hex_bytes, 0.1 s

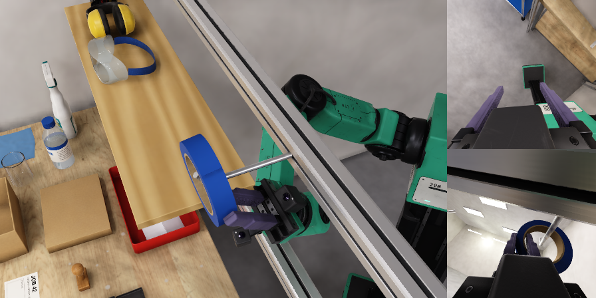R -12 430 339, -51 -71 -48, -43 -28 86, 20. L 586 581 323, 0 100 0, -92 0 39, 80. Camera 686, -3 70 71, 100 4 0

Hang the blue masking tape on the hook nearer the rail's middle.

81E7EA793800800800FF6800800800800800800000
